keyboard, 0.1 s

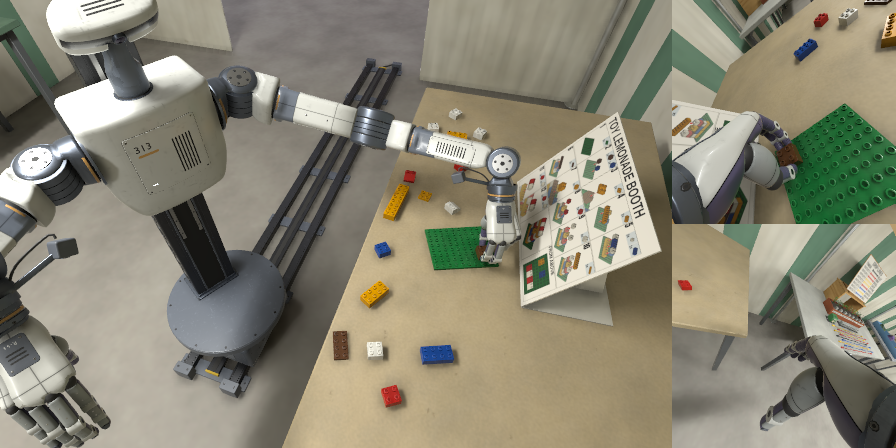R -371 565 188, 0 100 0, 64 0 -77, 96, tips 15 -12 123, 21 106 124, 4 106 125, -13 107 122, -28 104 102. L 339 807 593, -2 100 1, -1 -1 100, 26, tips 15 -24 124, 23 -66 125, 6 -65 125, -10 -42 56, -22 -42 51. Base. Camera 838, -3 76 65, 100 3 0

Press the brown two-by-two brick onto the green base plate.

L> f3 x14
